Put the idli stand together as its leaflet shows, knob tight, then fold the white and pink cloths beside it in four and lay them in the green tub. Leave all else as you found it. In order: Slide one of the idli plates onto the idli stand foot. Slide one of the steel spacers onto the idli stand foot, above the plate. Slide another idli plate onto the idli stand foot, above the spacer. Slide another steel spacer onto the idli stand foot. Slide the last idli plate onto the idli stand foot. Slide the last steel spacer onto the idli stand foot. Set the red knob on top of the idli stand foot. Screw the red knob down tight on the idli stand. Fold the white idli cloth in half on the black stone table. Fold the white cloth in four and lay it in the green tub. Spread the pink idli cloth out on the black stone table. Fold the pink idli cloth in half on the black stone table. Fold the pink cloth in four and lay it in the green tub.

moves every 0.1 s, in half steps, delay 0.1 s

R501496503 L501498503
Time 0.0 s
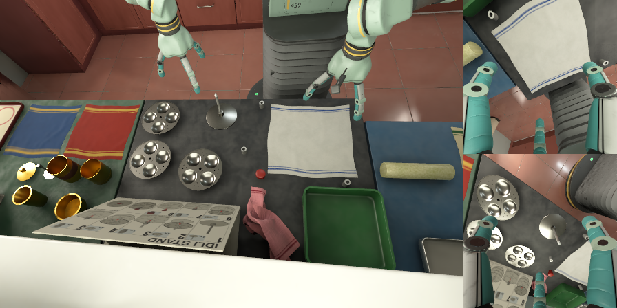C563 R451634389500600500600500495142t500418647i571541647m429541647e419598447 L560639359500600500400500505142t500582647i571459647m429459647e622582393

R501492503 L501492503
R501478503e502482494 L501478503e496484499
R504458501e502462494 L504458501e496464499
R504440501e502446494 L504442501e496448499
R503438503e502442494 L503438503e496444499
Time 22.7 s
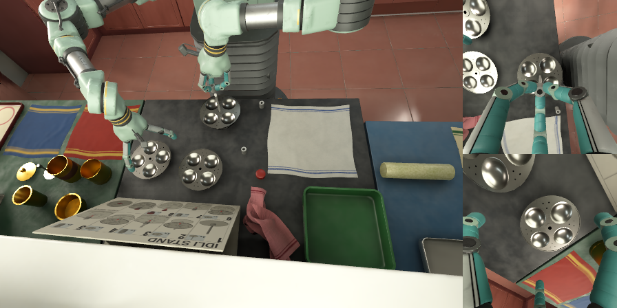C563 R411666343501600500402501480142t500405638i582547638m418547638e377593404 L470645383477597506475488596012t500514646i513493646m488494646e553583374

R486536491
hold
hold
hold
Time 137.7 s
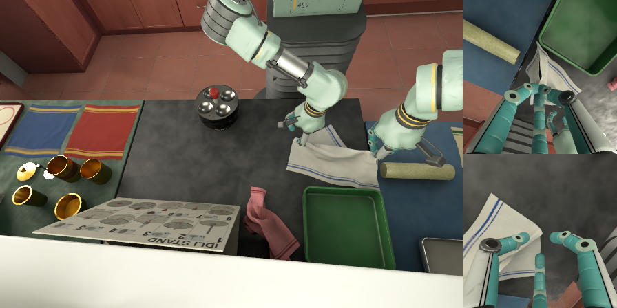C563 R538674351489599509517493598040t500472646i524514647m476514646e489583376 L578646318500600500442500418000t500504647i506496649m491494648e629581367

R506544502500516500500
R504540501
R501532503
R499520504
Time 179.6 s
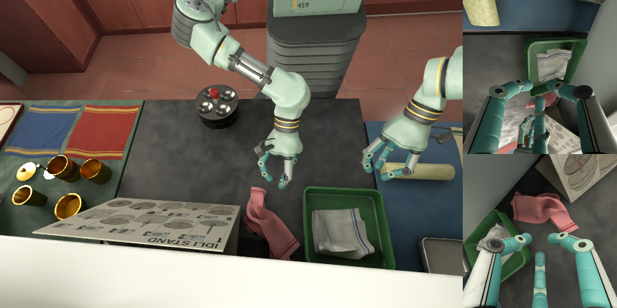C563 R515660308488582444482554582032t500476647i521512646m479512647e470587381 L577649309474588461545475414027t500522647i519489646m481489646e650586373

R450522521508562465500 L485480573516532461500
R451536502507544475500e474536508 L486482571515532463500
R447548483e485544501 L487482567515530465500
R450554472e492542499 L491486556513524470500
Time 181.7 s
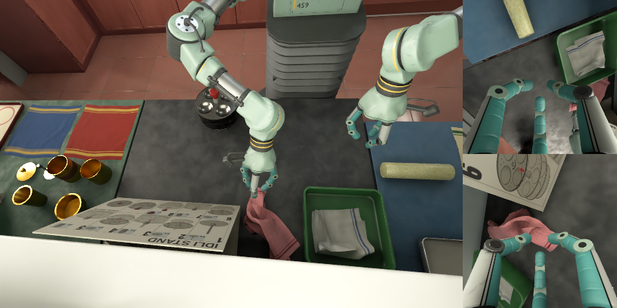C563 R500673305487586451522550584032t500476647i521512646m479512647e462599383 L573645328499598479508479403027t500522647i519489646m481489646e635570372

R502544505
R502538505
R503532503500498500500
R501520503
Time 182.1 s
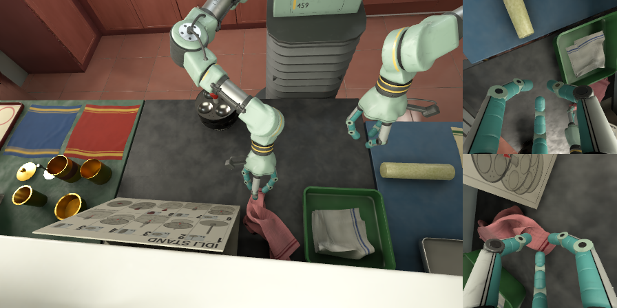C563 R501681306487587452522550584032t500476647i521512646m479512647e462604382 L573645328499598479508479403027t500522647i519489646m481489646e635570372

hold
hold
Rm499501500
hold
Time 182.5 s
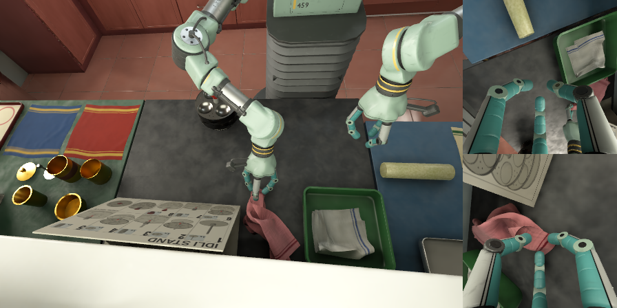C563 R501683306488587451521550584031t500476647i521512646m480511646e463606382 L573644328499598479508479403027t500522647i519489646m481489646e635570372

hold
R501500504t500504500i497499501m503499501
R500502506t500505500i496498501
R500502506t500505500i496498500m504499500
R500502506t500505500i495498500m505498500
R500502506t500505500i495498500
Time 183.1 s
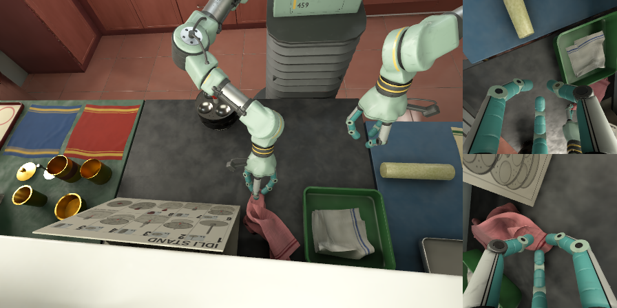C563 R501683306488587451521550584023t500480647i517509647m483509646e463606382 L573645328499598479508479403027t500522647i519489646m481489646e635570372

R500502506t500505500m504499500
R500502506t500505500i495498500m504499500
R500502506t500505500i496498500m504499501
R501502509t500505500i495498500
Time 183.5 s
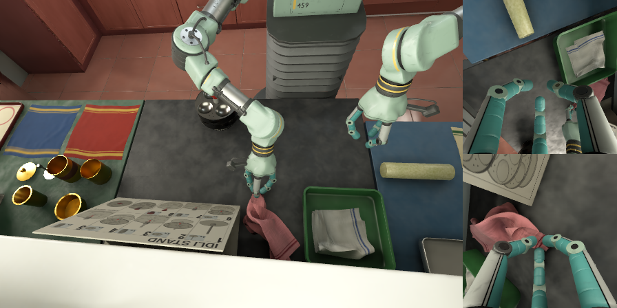C563 R501684307488586451521550584011t500487647i512506647m487506646e462606382 L573645328499598479508479403027t500522647i519489646m481489646e635570372

Rt500505500i494498500m505499500
Rt500505500m507499500
Rt500506500i494498500
R499502504t500507499i493498499m503501499
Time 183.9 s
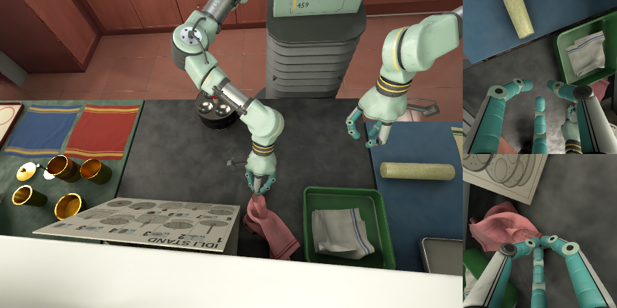C563 R502684307488586451521550584003t500492647i509503647m489503647e462606382 L573645328499598479508479403027t500522647i519489646m481489646e635570372

Rt500502499i493497499
Rt500508496i492497496m510497496
Rt500516491i483492488m521491489
Rt500523486i474487479m529486480
Rt500525484i472485476m531485477
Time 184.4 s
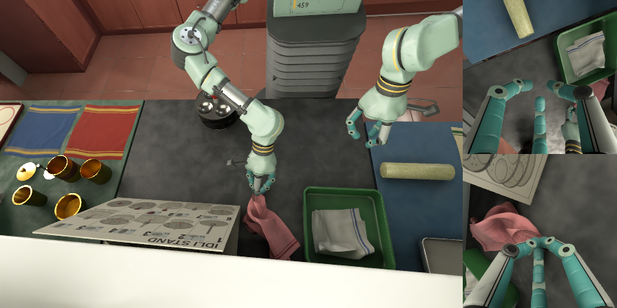C563 R502684308488586451521550584000t500493648i505502647m490503648e462606382 L573645328499598479508479403027t500522647i519489646m481489646e635570372

R500500506 L497500501500502500500t500504499i503498500m496498500
R502488518t500525484 L489504502501516496500t500506499i505497500m494497500
R508472532 L475510504503534492500t500505500m495497500
R512460549 L466514507502548488500
R516456563 L461518508503554486500
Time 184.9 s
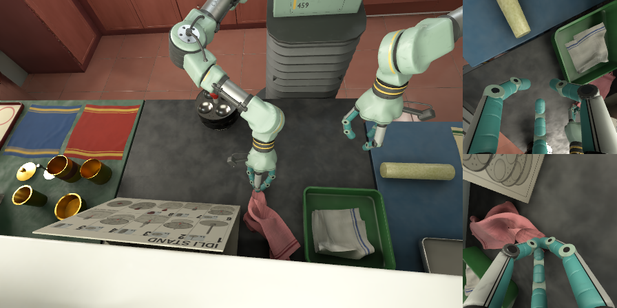C563 R502682310488587451521550584000t500494648i505502647m490503648e461605383 L571646328499598480497480402038t500527646i523487646m476487646e634571372

R519468583 L459518507503556486500
R522482599 L460518505503556486500
R527496609e486484510 L460516505503556486500
R528500614e491488507 L460518505503556486500
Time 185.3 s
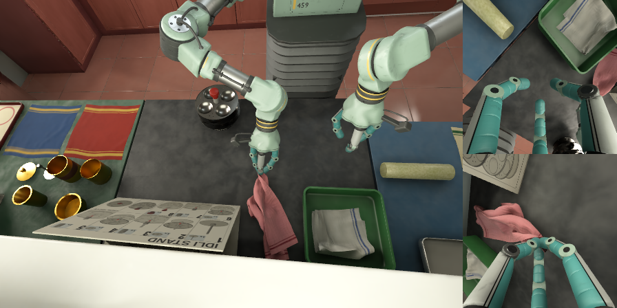C563 R505677324488586451521550584000t500494648i505502647m490503648e457600385 L564649329501598482464483408039t500528647i524486646m476486647e626572370

R530502612505496498500e491490507 L460518505502556488500e448508490
R532502613510490495500 L462518506504556489500
R533500611515486493500 L462516506502556488500
R537502613517482493500 L462518506503556486500
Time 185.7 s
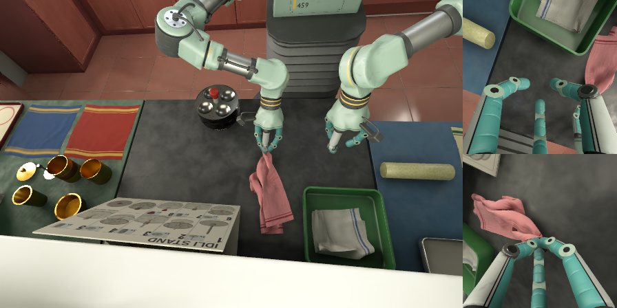C563 R511678343490588453520548586000t500494648i505502647m490504648e455597387 L557652329502599483435489425039t500528647i524486646m476486647e618573368

R537502613517482493500 L459518507503556486500
R539500611517482493500e500502500 L460518505503556486500
R538498609515484493500e501502498 L462518506503556486500
R537498604515484493500e506506496 L462518506503556486500
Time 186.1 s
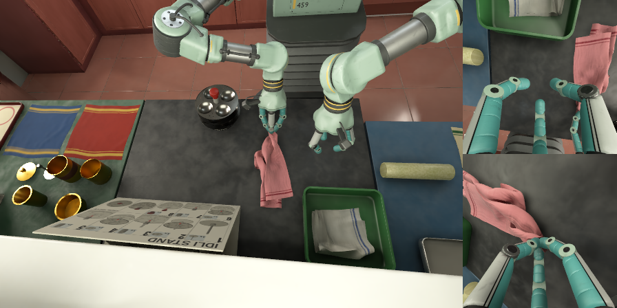C563 R517678362499592462512538592000t500494648i505502647m490504648e453598388 L550656330505599484413496450039t500528647i524486646m476486647e609574368

R532500590513486494500e504512495 L465516504502552488500
R524500570512488496500e506510496 L466514505503546491500
R515500541e501504496 L479510505503532492500
R508498520 L490504503
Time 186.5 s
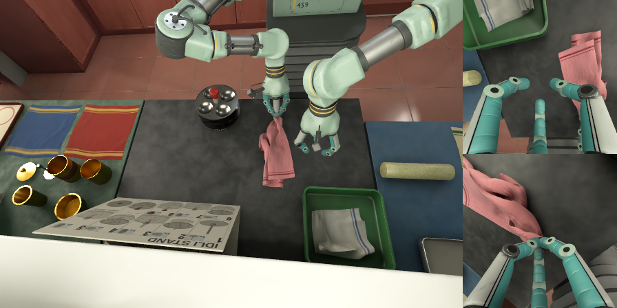C563 R522679377505595468506531595000t500494648i505502647m491504648e454599387 L544659331507598484402504478039t500528647i524486646m476486647e601576367

hold
hold
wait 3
L504496501
L506496502
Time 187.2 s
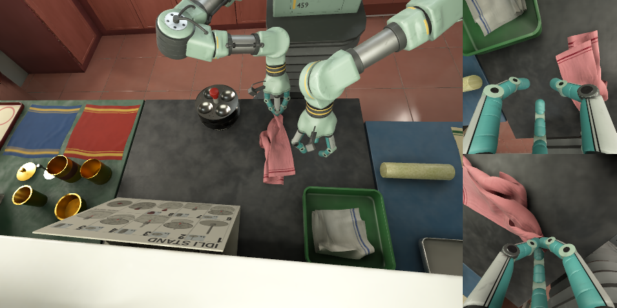C563 R522679378505595470505530595000t500494648i505502647m491504648e455599387 L543660331508598484402505482039t500528647i524486646m476486647e599577367

hold
L503496503
hold
hold
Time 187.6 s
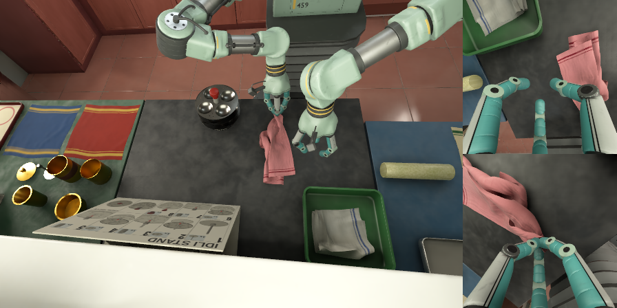C563 R522679378505595470505530595000t500494648i505502647m491504648e455599387 L544660331508598484402505482039t500528647i524486646m476486647e600577367

L487516495500504500500t500499500i499501500m501501500
L473534486500510500500t500493498i492505497m508505497
L460552480503514499500t500496500i497501500m503501500
L453558477503516499500t500495498i494503498m506503498
L451562476503516499500t500488495i486508493m514508493
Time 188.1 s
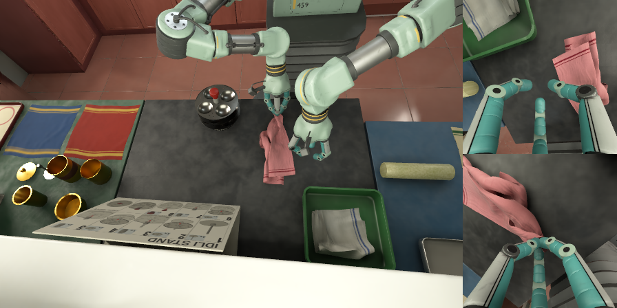C563 R522679378505595470505530595000t500494648i505502647m491504648e455599387 L540664329508598484401506487029t500523646i520489645m480489645e595581367

L451564476503516499500t500498499i497502499m503502499
L453562477503516499500t500493498i492505497m509505497
L457560478503514499500t500507504i508495505m492495505
L469552485501510498500
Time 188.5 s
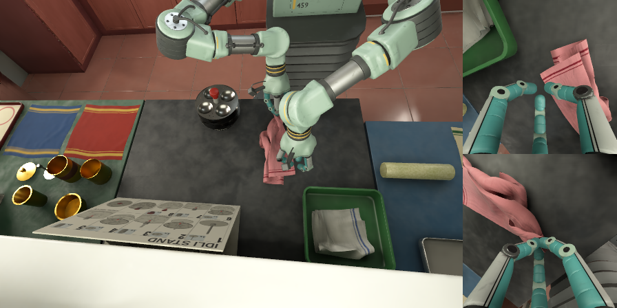C563 R522679378505595470505530595000t500494648i505502647m491504648e455599387 L531675324507599486400507496014t500517643i512493643m488493643e584593367

L484544492
L496528499i504498501
Lt500501500
hold
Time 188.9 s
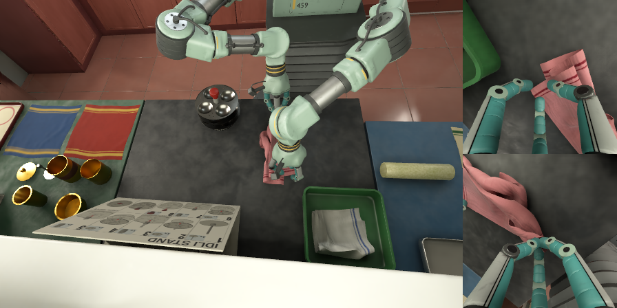C563 R522679378505595470505530595000t500494648i505502647m491504648e455599387 L527684322508599486400508501028t500522647i519489647m481489647e577602369

hold
Lm499500500
L503500503t500497501i497502500m503502500
L502500505500500500500t500496501i496502500m504503500
Lt500496500i496502500
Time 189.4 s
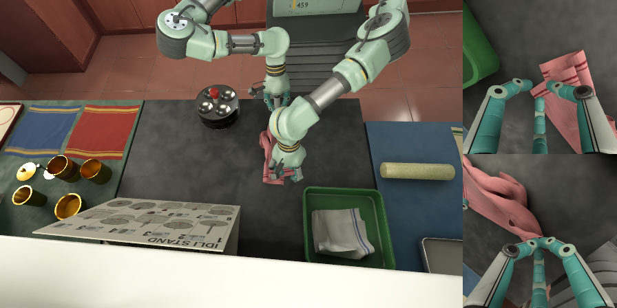C563 R522679378505595470505530595000t500494648i505502647m491504648e455599387 L527684322507599486400508501026t500520646i519489647m482489647e577602369

L502502505t500495500i496502500m504503500
L502500505t500496500i496503500m504502500
L502500507t500496501i496503500m504502500
Lt500497501i496503500m504503500
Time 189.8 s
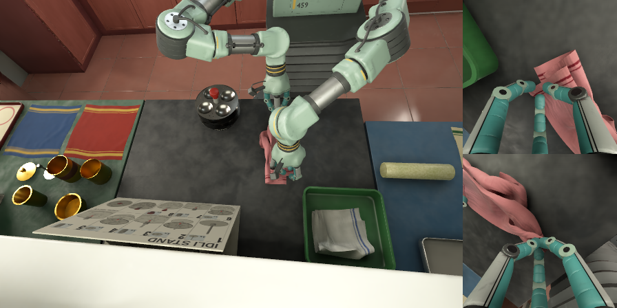C563 R522679378505595470505530595000t500494648i505502647m491504648e455599387 L526684322507599486400508501014t500513646i514492647m487492647e577602369

L502500507t500496501i495502500m504503500
L502500507t500496500i495502500m504503500
Lt500496500i495503500m505503500
L502500507t500496501i495503500m505503500
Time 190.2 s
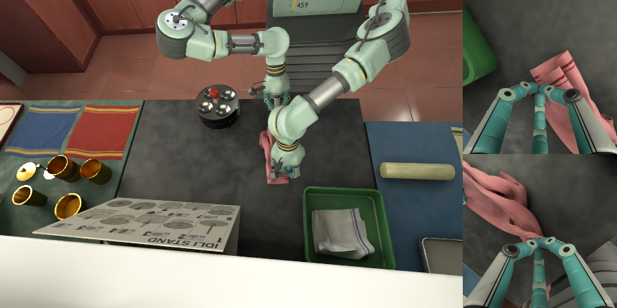C563 R522679378505595470505530595000t500494648i505502647m491504648e455599387 L526684323507599486400508501002t500507646i509495647m491495647e577602369

Lt500496500i495503499m505503499
L502502507t500495500i494504499m505504499
Lt500495500i493504499m506504499
Li493504499m506505499
